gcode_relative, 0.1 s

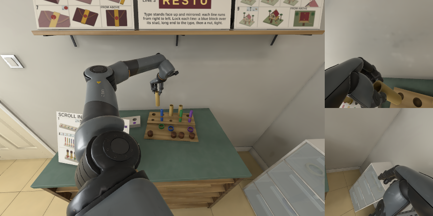R 543 -205 431, 0 0 -100, 100 0 0, 96, tips 17 -13 122, 29 106 123, 6 107 125, -18 107 121. L 506 638 251, -1 0 -100, 7 -100 0, 22, tips 16 -29 123, 25 -67 125, 6 -68 124, -13 -42 57. Base. Head 52 37. Camera 103 69 636, 49 63 -60, 79 -62 0

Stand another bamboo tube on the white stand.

T2 G91 G1 X-21.1 Y9.7 Z-1.3 A-0.1 B0.1 C2.2 S7.4
